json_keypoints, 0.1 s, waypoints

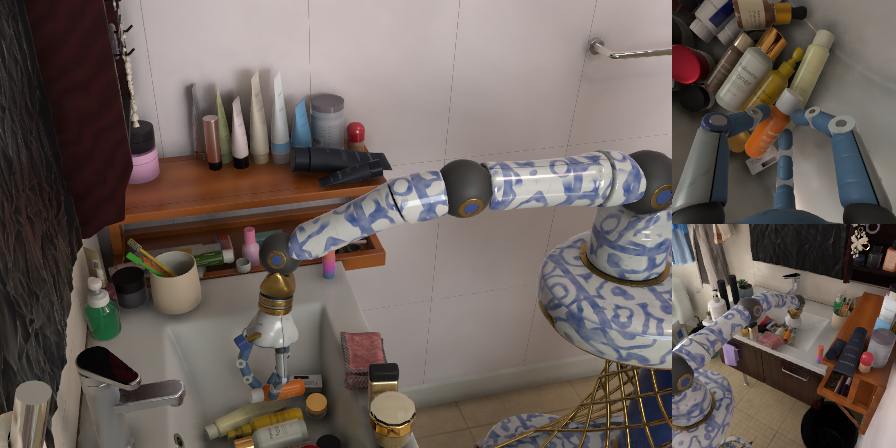R 745 3 67, 18 25 -95, 28 -94 -20, 26, tips 0 -26 147, 14 10 144, -15 11 145. Camera 830 902 991, -19 -82 -54, -97 23 0
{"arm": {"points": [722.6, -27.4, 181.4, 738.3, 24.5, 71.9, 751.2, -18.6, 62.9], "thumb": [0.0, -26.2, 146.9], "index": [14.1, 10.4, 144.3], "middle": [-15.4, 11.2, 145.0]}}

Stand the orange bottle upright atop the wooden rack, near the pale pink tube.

{"arm": {"points": [721.9, -27.5, 185.2, 739.6, 17.5, 74.3, 748.3, -11.7, 68.2], "thumb": [0.0, -13.5, 142.4], "index": [15.2, 2.4, 142.3], "middle": [-11.7, -0.3, 141.0]}}
